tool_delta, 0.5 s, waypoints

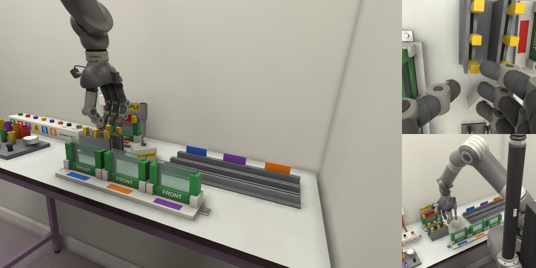R -280 194 704, 4 99 11, 38 -11 92, 21, tips 0 -23 176, 30 22 178, 0 21 179, -30 22 178. Camera 328, 2 30 95, 100 -7 0

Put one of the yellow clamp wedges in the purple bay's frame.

R514510511499501500500t500500500i500500501m500500500r500499500
